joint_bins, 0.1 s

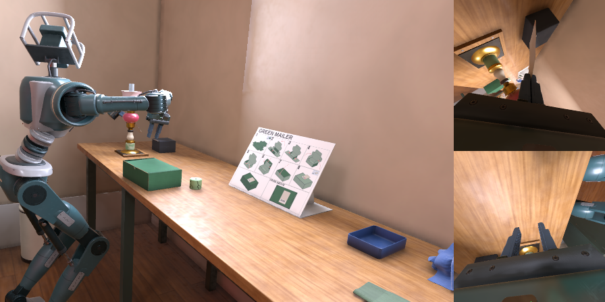R joints 97 41 -92 95 -70 86 -38, 459 -139 940, -14 23 -96, -99 -4 14, 36. L joints 47 59 -32 78 122 -71 64, 556 313 970, 37 -82 -43, 70 -6 72, 0. Torso joints 323. Base. Camera -469 -1638 1226, 69 70 -19, 72 -68 8

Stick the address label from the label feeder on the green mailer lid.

128 128 128 128 128 128 128 84 128 128 128 128 128 128 128 0 128 115 117 133
